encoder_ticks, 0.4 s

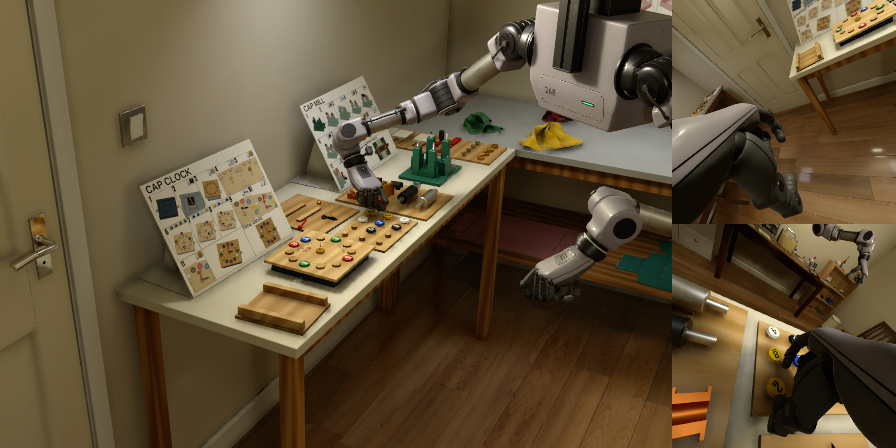R joints -3 51 72 91 -91 -113, 295 -520 27, -1 5 -100, -8 100 5, 22, tips 15 21 108, 23 72 110, 5 44 74, -11 40 66, -27 38 59. L joints -9 39 127 45 -73 -7, 420 330 173, 0 0 -100, -87 50 0, 28, tips 16 -17 109, 24 -76 110, 5 -43 74, -11 -40 66, -27 -38 59. Torso joints 619. Base. Camera 1546 1363 1037, -47 -78 -42, -86 51 0
2015,2630,2872,3078,1011,767,22,15,21,108,23,72,110,5,44,74,-11,40,66,-27,38,59,1947,2488,3488,2561,1221,1971,28,16,-17,109,24,-76,110,5,-43,74,-11,-40,66,-27,-38,59,619,0,0,2048

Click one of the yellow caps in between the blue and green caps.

2038,2604,2833,3047,1004,742,18,15,25,108,23,68,110,5,44,74,-12,41,66,-27,38,59,1946,2488,3488,2561,1220,1971,28,16,-18,108,24,-76,110,5,-43,74,-12,-40,66,-27,-38,59,619,0,0,2048
